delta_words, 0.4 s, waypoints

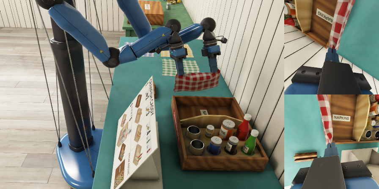R 214 591 1066, 25 94 -22, 21 -27 -94, 2. L 390 592 1108, 24 91 -33, -20 38 90, 2. Base. Camera 799, 2 57 82, 100 -4 0

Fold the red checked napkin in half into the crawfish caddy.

R right 13 near 30 tipnear 1 cw 4 open 3 L right 14 near 42 tipnear 1 cw 4 open 3 B500500500
